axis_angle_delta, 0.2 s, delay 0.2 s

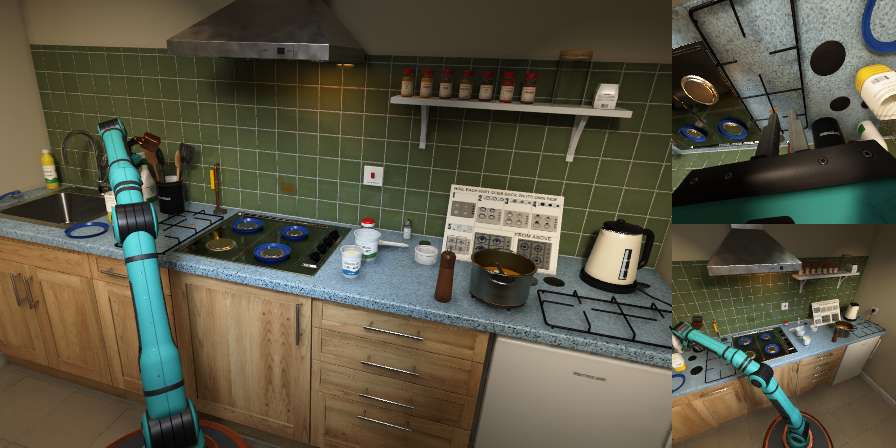R 463 717 233, 31 -1 -95, -30 95 -11, 13. Base. Camera -440 -897 720, 77 53 -36, 58 -81 3

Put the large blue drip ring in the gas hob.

position: -12.6 5.7 1.4; rotation: 0.87 -0.49 0.09 7.4
